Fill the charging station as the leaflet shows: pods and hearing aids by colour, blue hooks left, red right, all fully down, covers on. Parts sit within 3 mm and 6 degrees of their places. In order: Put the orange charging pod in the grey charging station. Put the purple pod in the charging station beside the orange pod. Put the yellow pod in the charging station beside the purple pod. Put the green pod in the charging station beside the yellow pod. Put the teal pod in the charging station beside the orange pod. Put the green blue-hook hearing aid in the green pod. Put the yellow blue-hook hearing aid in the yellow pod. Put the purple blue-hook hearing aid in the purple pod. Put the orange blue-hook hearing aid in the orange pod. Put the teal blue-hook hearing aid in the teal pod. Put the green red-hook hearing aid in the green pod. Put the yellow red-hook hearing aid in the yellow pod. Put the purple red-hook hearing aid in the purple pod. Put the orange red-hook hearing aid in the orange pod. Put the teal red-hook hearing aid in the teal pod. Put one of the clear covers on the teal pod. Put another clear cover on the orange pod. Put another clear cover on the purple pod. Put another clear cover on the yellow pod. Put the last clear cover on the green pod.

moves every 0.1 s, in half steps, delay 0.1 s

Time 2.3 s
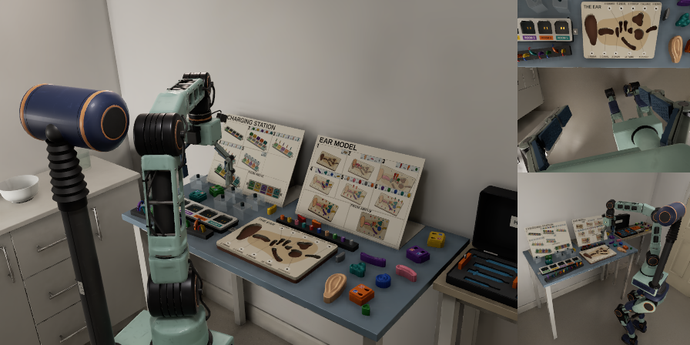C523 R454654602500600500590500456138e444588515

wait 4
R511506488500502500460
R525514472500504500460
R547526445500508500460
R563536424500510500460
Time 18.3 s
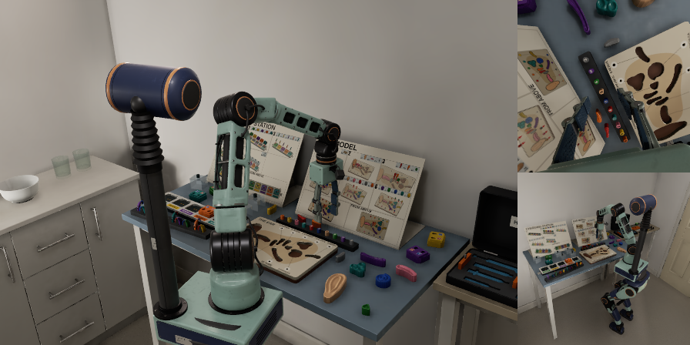C523 R548704637500600500422500438062e480600590

R626500439
R625500441499506498500
R625500441500506500500
R623500442500506500500
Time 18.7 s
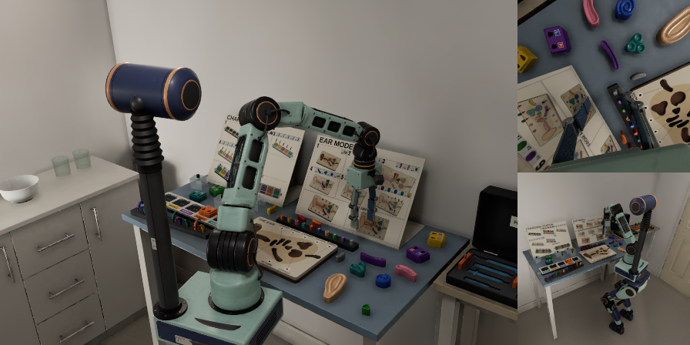C523 R576704624500600500419500441062e496605594

R624500439501506498500e585546507
R615506444501506498500e584548501
R602512450
R580520460499504498500
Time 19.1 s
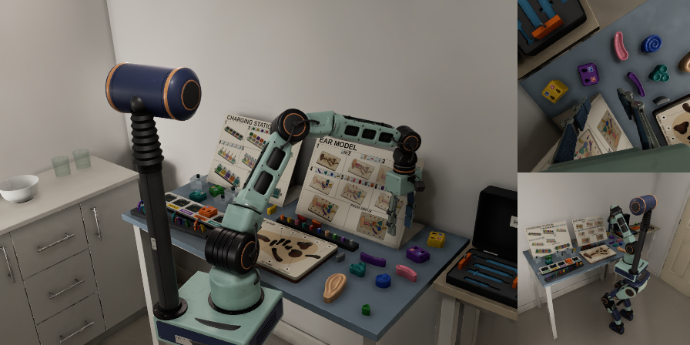C523 R601705611499600500417499444062e516616595

R552526477
R524524491
R510516497
R502508499
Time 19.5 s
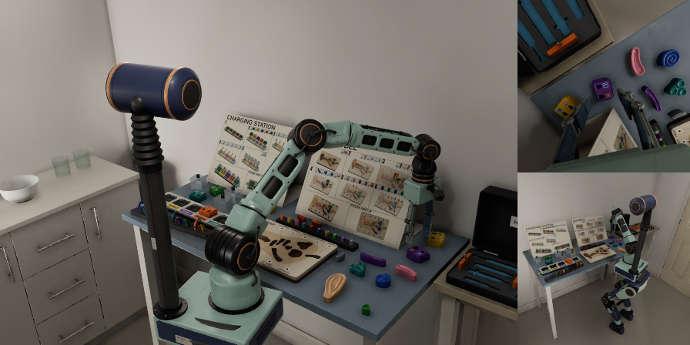C523 R611710606499600500416499446062e527623593

hold
hold
hold
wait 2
R498512501500502500500
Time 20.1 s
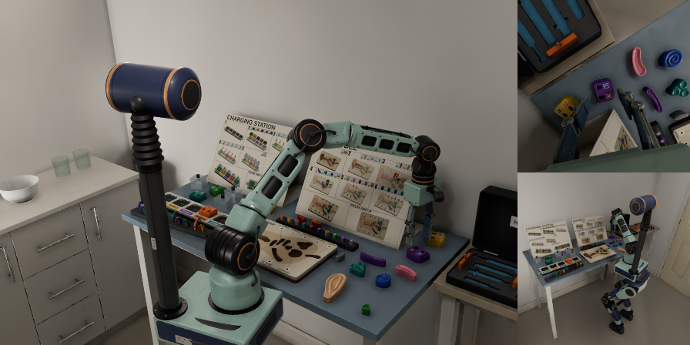C523 R611711606500600500416500446062e527623594

R500528500
R500548500500502500500
R500556500
R500544500
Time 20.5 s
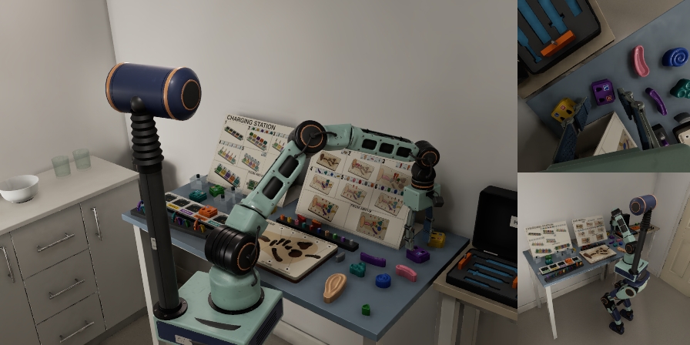C523 R611716606500600500415500447062e527625595

R500524500
hold
hold
hold
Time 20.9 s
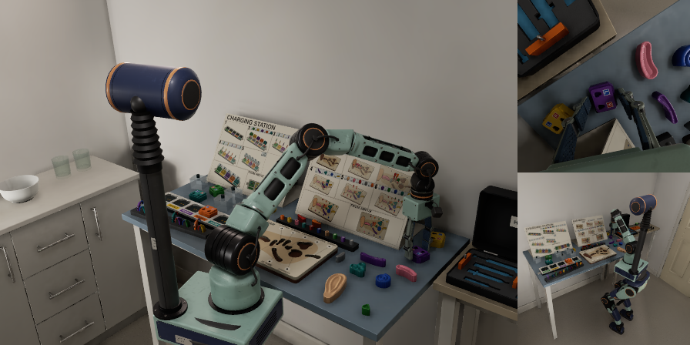C523 R611723607500600500415500447062e528627596

hold
R500500500500502500460
R500500500500502500460
R500500500500500500460
R500500500500500500460
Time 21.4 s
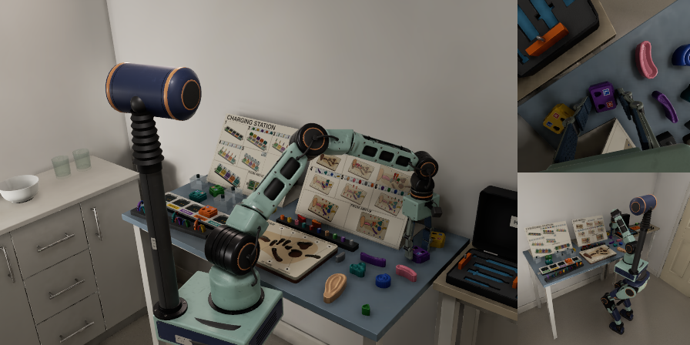C523 R611723607500600500415500448050e528627596

R500500500500500500490
R500500500500500500490
R500498500500500500490
R500482500
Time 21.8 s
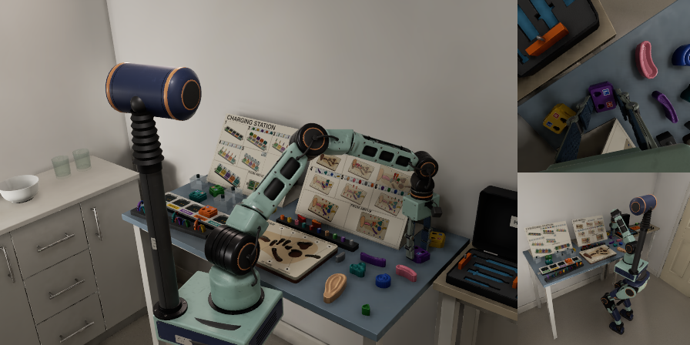C523 R611723607500600500415500447049e528627596

R498462501
R490430503500494500500
R476410511500486500500
R440430532500468500500
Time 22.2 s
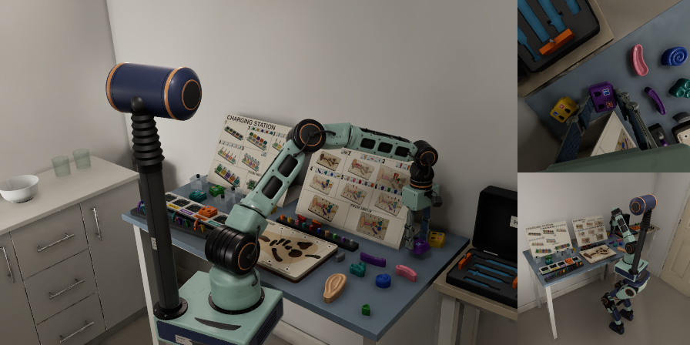C523 R610712607500600500417500445049e526623594

R402468551500448500500
R382492561498438501500e411446503
R380498561498436501500
R382500561499436502500
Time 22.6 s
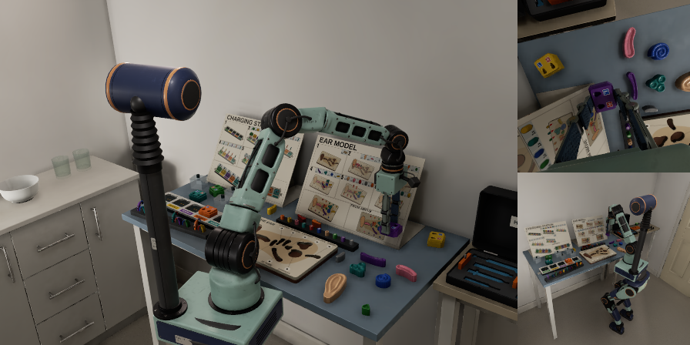C523 R586705620501600500449501414049e506608593

R382500561499436502500
R382500561499438502500
R380500561501436502500
R380500561501436502500
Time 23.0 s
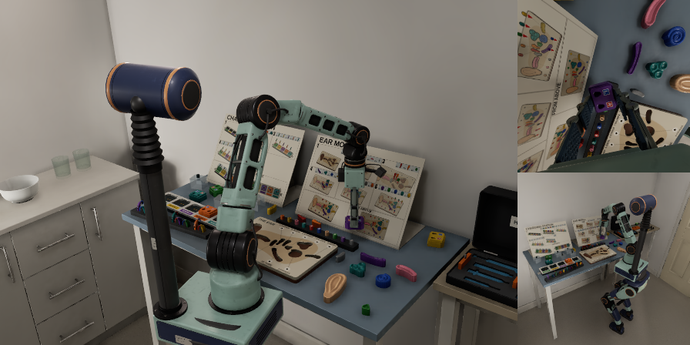C523 R559705633501600500496500400049e492600588

R382500561501436502500
R383500563499438502500
R382500561500438500500
R380500561500436500500
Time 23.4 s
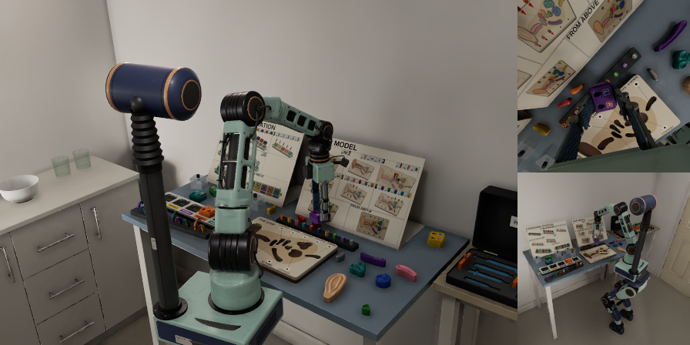C523 R533705646501600500543499410049e483597584

R382500559501436502500
R384500560501438502500
R384500560501438502500e468508518
R382500561501436502500e467512522
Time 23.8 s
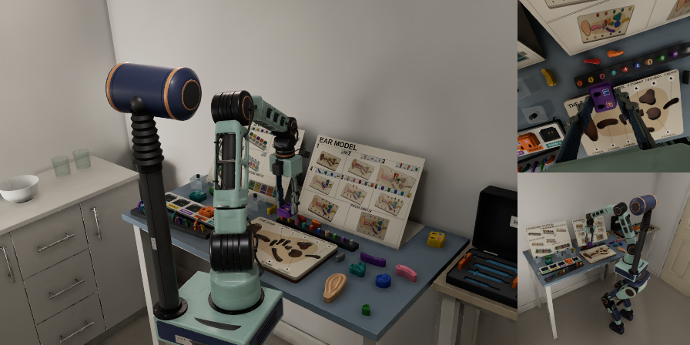C523 R511705658501600500576499435049e479597585

R378500562500436500500e472514525
R380500561500438500500
R382500561501436502500
R384500560501436502500
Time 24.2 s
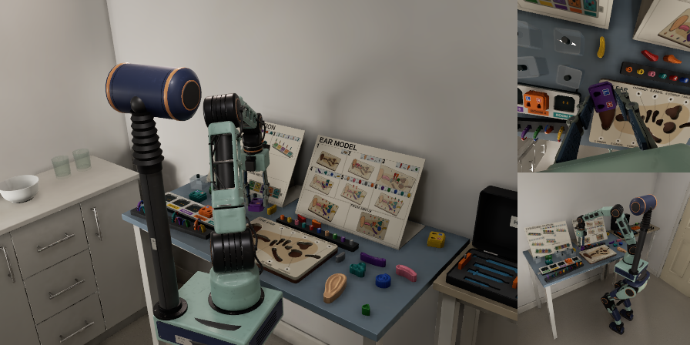C523 R481705673501600499599499485049e471602593

R382500561501438502500
R382500561501438502500
R384500560502438501500
R382502561502436501500
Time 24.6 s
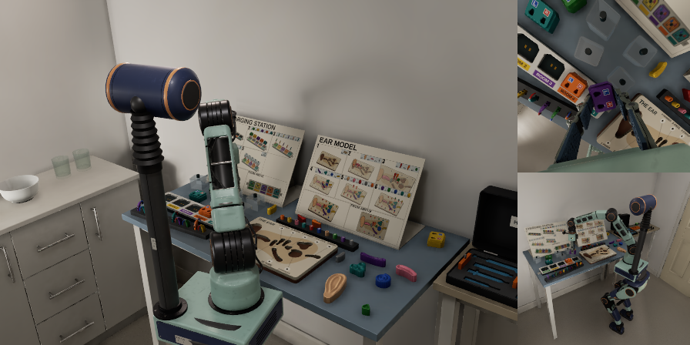C523 R455705686500600499594500533049e464610603

R384504560500438500500
R393512556500444500500
R413522546502454501500
R442530529503468503500
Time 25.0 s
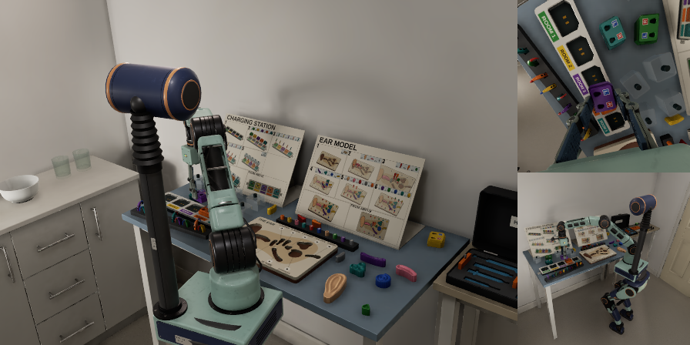C523 R435707697501600499575500566049e458621612

R470532517502482501500
R488524508
R497512503
R500504500500500500500
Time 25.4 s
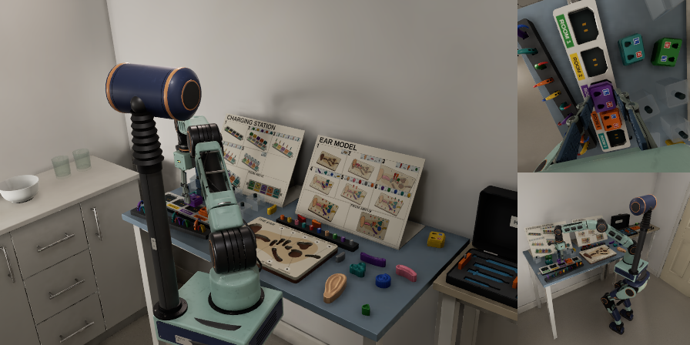C523 R428713700500600500567500575049e454629617

hold
hold
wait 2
R502512499
R501524498501500502500
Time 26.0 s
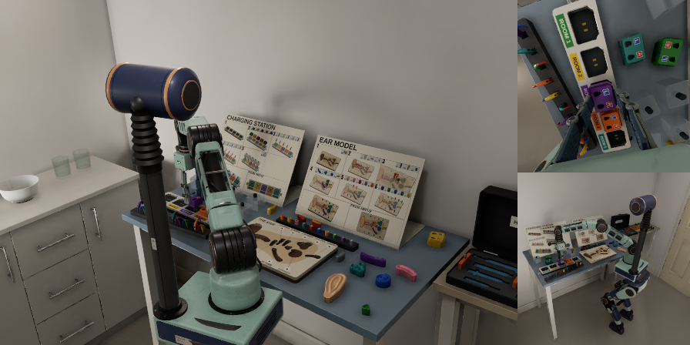C523 R428714700501600500567500575049e454629617

R501528498
R500520500
R498516501
R500514500
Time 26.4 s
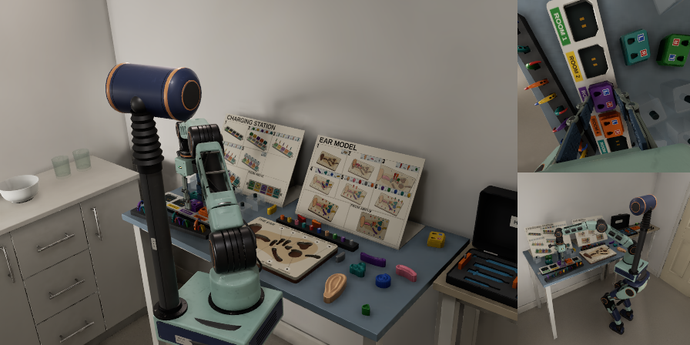C523 R428719700500600500567500575049e454630618

hold
hold
R500506500500500500513
hold
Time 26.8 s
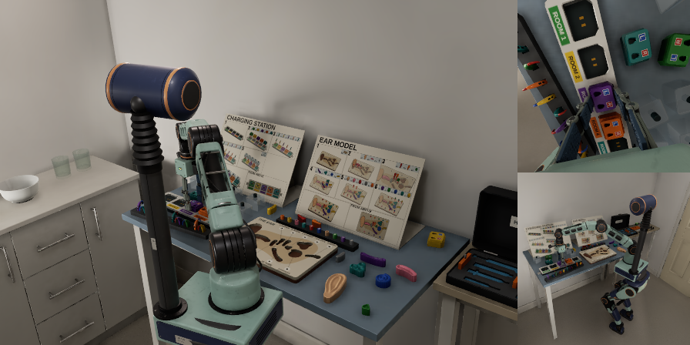C523 R428719700500600500567500575049e454630618

hold
hold
R500488500
R500474500
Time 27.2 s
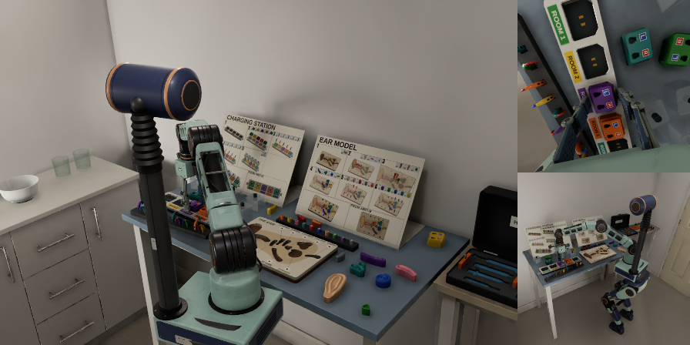C523 R428719700500600500567500575062e454630618

R515456494500502500500
R540442480502506499500
R573448463502514499500e528430452
R602472448502520499500
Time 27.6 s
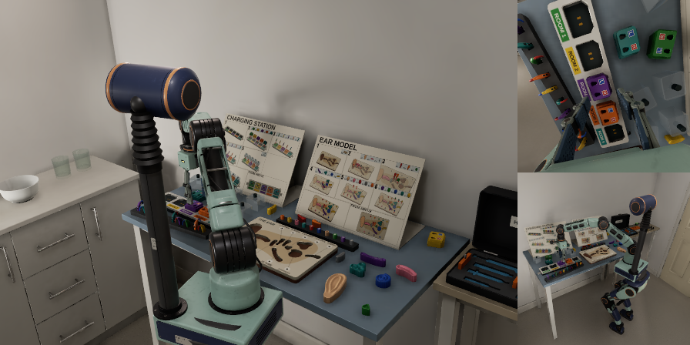C523 R434710697500600501569499572062e457624614

R616494442501524498500
R624498438501524498500
R619498437504524499500
R622500438504524499500
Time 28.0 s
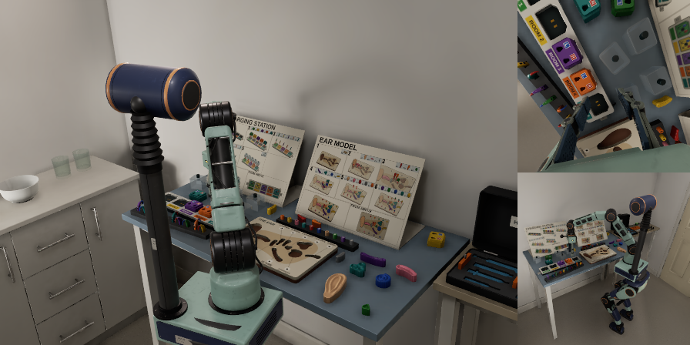C523 R460708684501600504581497559062e466608601

R622500438502524499500
R622500438502524499500
R624500438501524498500
R620498439502524499500
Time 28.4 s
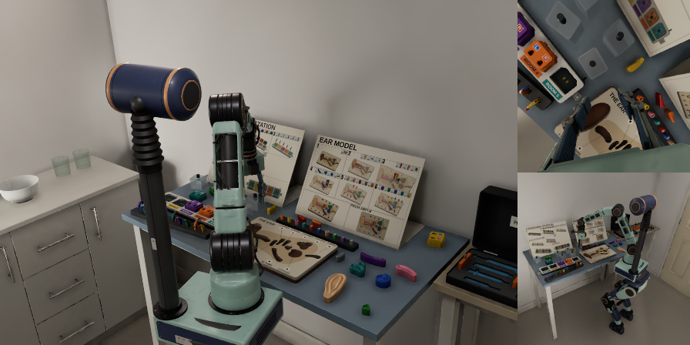C523 R486708670502600507590495543062e475599589

R622500438504524499500
R623500436504524499500
R622500438502524499500
R622500438502524499500
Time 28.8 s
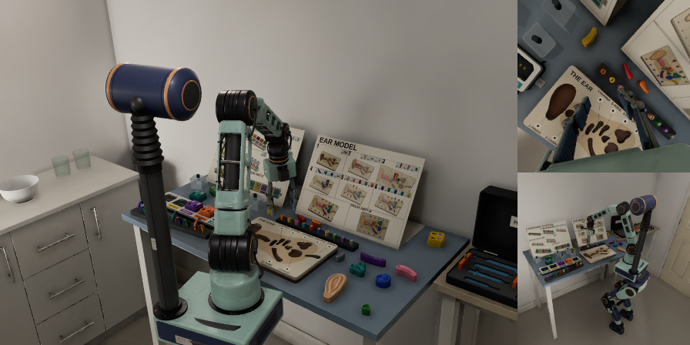C523 R513708657503600509596494526062e482595580

R622500438504524499500
R622498438504524499500e524498489
R622500438504524499500
R622500438504524501500
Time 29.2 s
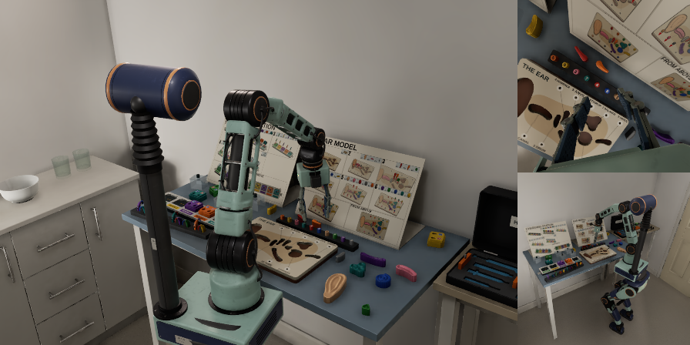C523 R543708642505599512600494506062e490594576

R623500436504524501500
R622500438504524501500
R622500438504524501500
R622500438504524499500
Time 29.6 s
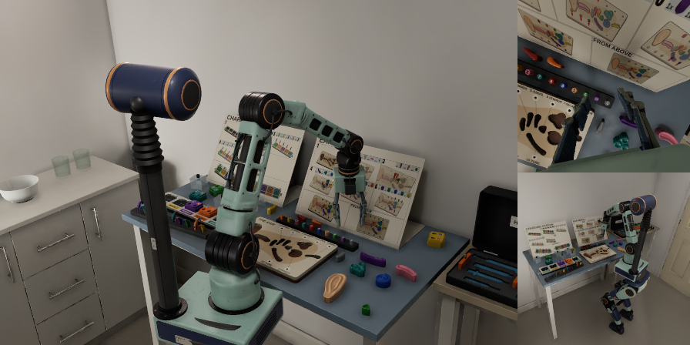C523 R566708630505599514599496489062e498596576

R622500438506524498500
R622500438506524500500
R624500438506524500500
R623500442504522501500
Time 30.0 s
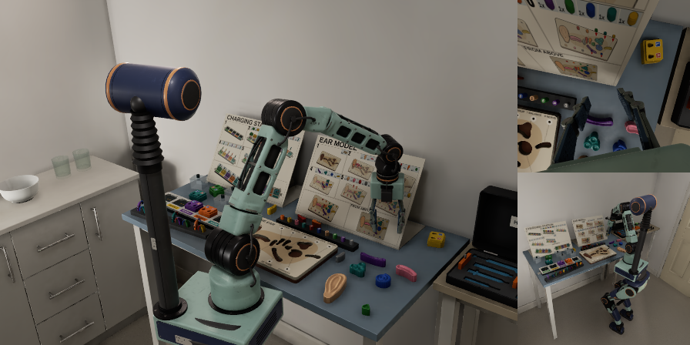C523 R593708616507598517596498472062e511602576

R620500470504520501500e579558513
R622500513504516501500
R608502550502510499500
R588506568
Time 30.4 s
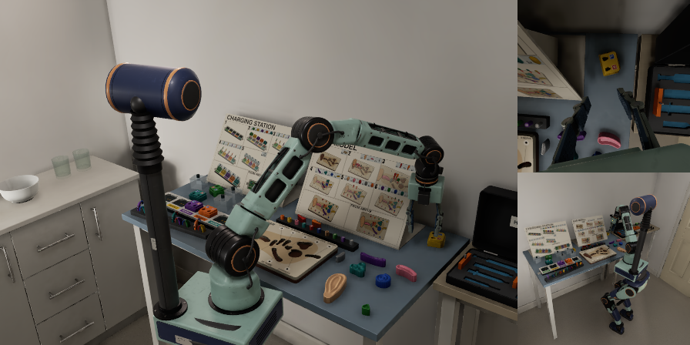C523 R620707613507598519591501459062e529615578

R560508566
R538512547
R520512527
R510508514
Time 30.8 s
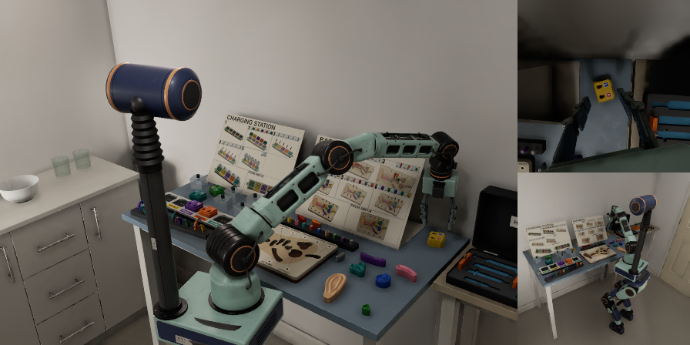C523 R632710625508598518591500458062e543634583

R504504505
hold
R501500502
hold
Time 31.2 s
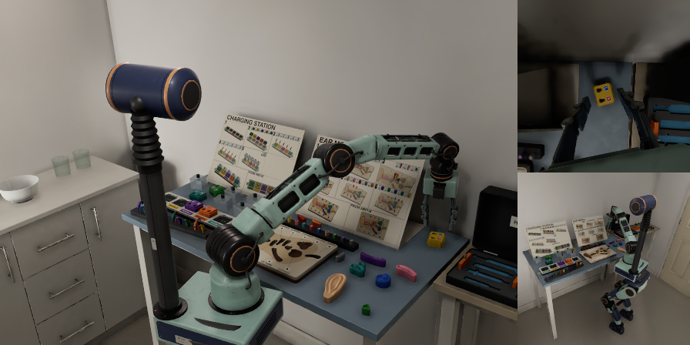C523 R632711626508598519591500458062e544636583

hold
hold
R498514501
R499528502
R499546502
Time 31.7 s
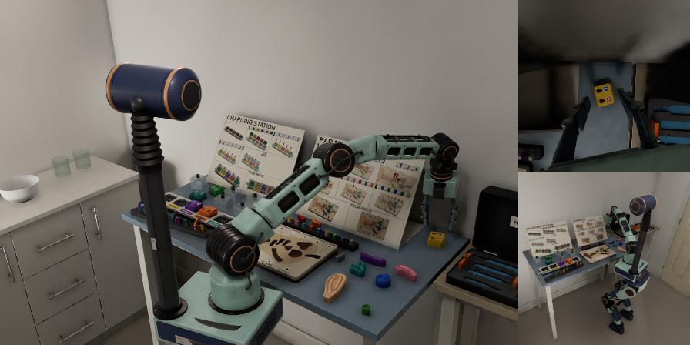C523 R632713626509598519591500458062e544636584

R501556502
R500546500
R500524500
R500506500
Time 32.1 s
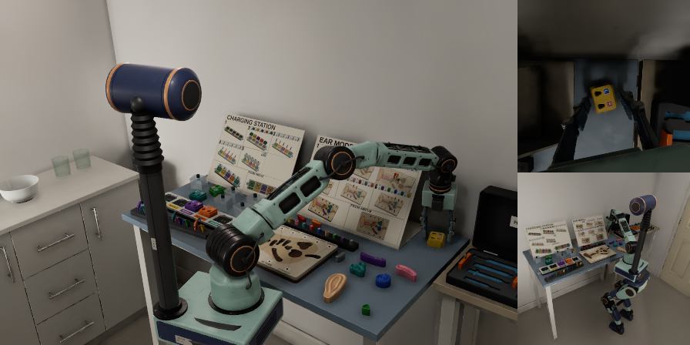C523 R632723626508598519591500458062e545638585

hold
hold
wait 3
R499500498
hold
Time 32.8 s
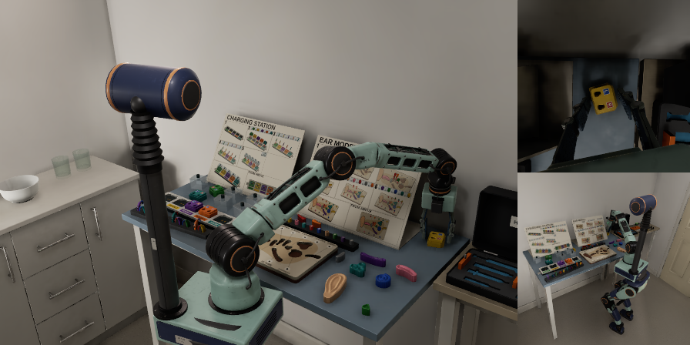C523 R632723626509598519591500458062e544638585

hold
hold
R500500500500498500460
R500500500500498500460
R500500500500500500460
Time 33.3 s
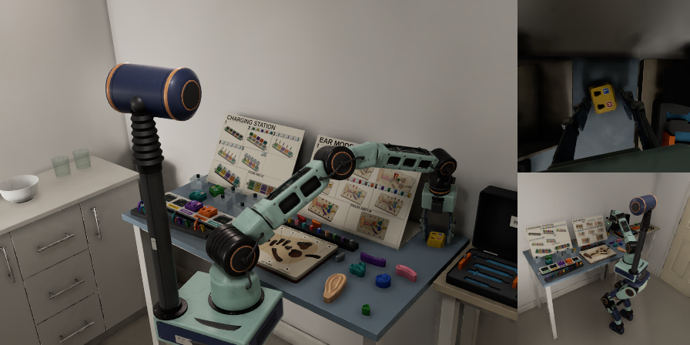C523 R632723626509598519591500459061e544638585

R500500500500500500460
R500500500500500500490
R500500500500500500490
R500492500500500500490
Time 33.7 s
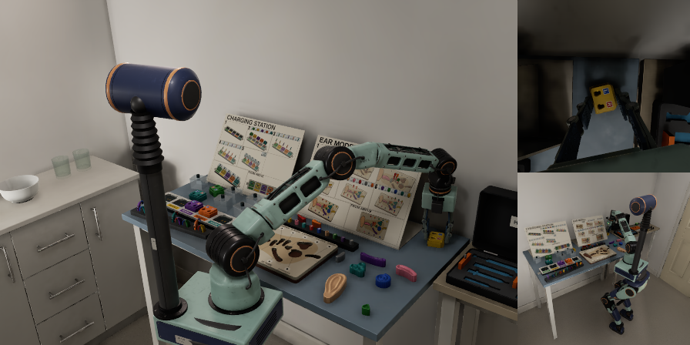C523 R632723626509598519591500459049e545638585

R500478500
R500448500
R500414500
R497388497
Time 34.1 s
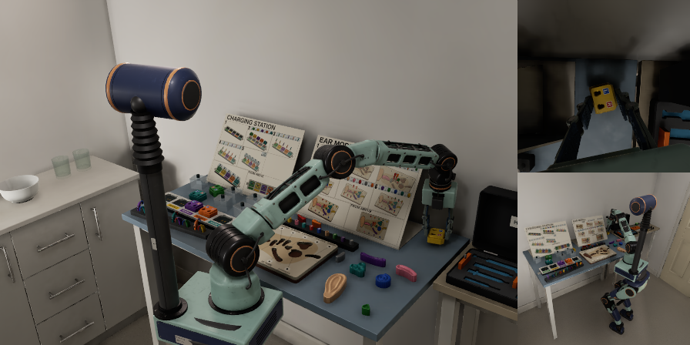C523 R632718626509598519591500459049e544637584

R494376493
R484382482
R467396464
R439428461500494500500e436410487
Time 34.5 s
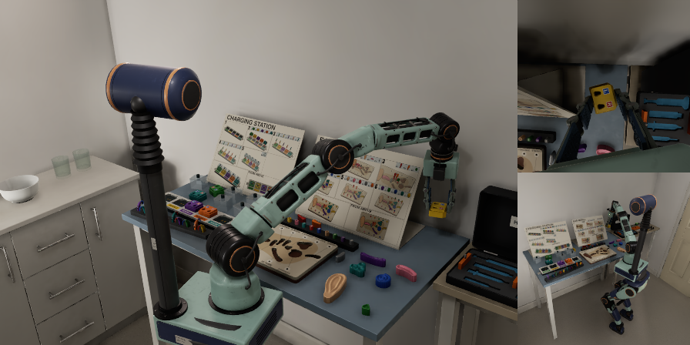C523 R630689623509598519591500459049e540626579

R408466476498484501500
R387492499496474501500
R381500522494466502500
R378500539494460502500
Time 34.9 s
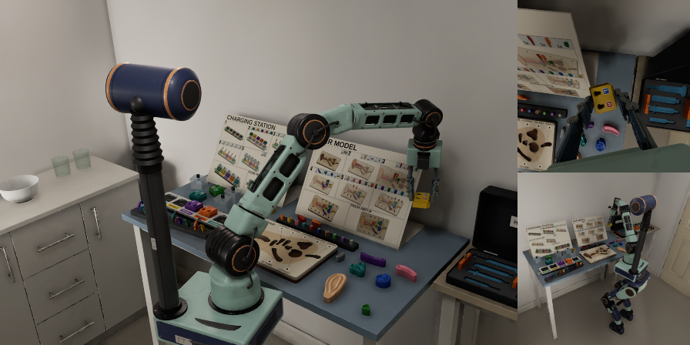C523 R612682619508598520595499469049e524610577

R376502546494458502500
R378500545497460503500
R380500545497460503500
R378500545497460503500
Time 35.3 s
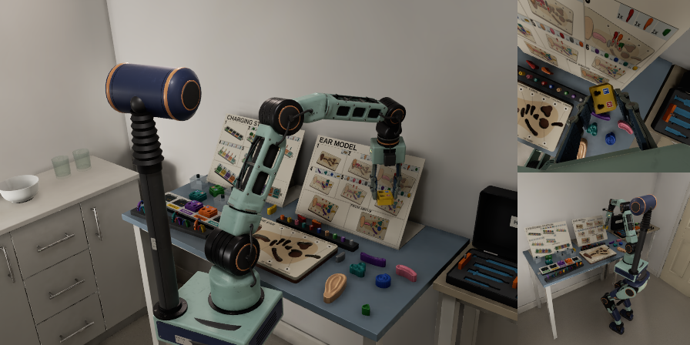C523 R586683628502598518600498499049e508600575

R378500547499460502500
R380498545501460502500
R378498545501460504500
R376500546501458504500
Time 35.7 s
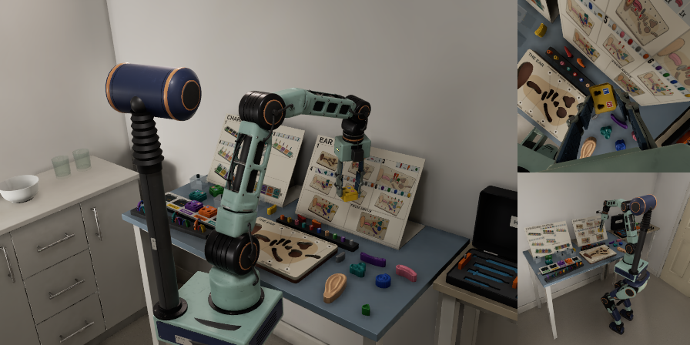C523 R559683638496599516596499529049e497594571

R380500545501460504500
R378502545501460504500
R378504545503460503500
R389516542503464503500
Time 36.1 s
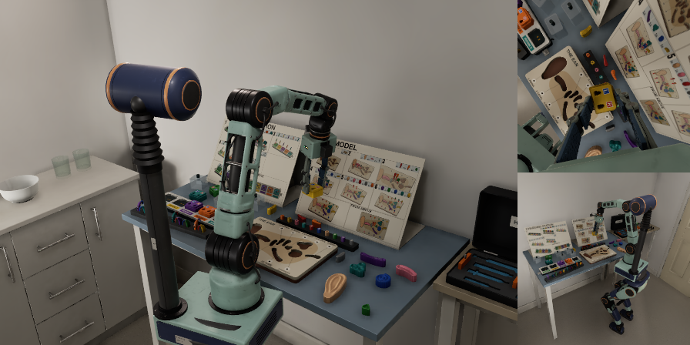C523 R532683647490598515582500557049e489592568

R408536535503470503500
R436546524502478501500
R468540511
R490522503502498501500
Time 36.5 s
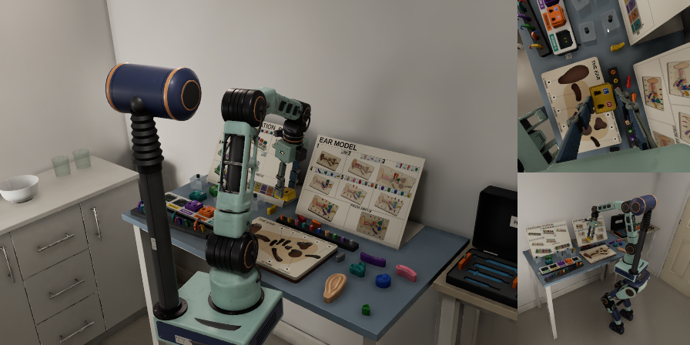C523 R512690655485598513567500574049e487592571

R500510500
hold
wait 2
B499501500
B500504500
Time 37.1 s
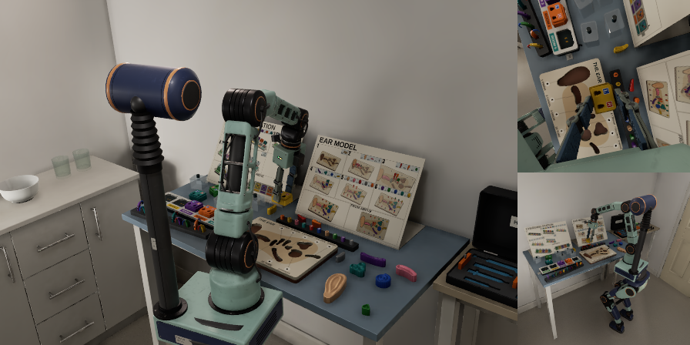C523 R511693655485598514567500575049e487592571

B500507500
B501510500
B501513500
B501516500
